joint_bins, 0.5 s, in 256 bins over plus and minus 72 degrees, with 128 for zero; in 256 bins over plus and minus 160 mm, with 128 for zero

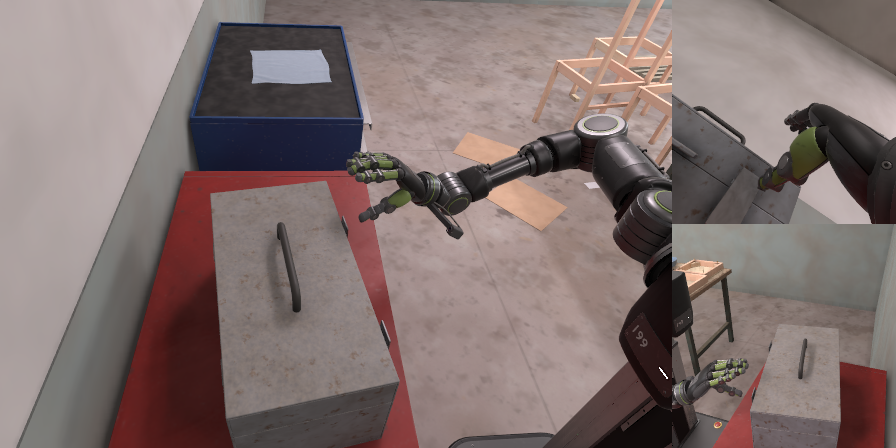R joints 91 106 70 118 -106 41 7, 504 -287 1102, 93 30 -23, 22 6 97, 83, tips 16 -2 113, 25 99 110, 7 102 115, -11 102 110, -29 97 91. Torso joints 773. Camera 619 286 1585, -9 -72 -69, -100 8 5

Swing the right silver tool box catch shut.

124 149 142 137 112 122 151 255 128 128 128 128 128 128 128 128 128 128 128 128 128 128 128 128
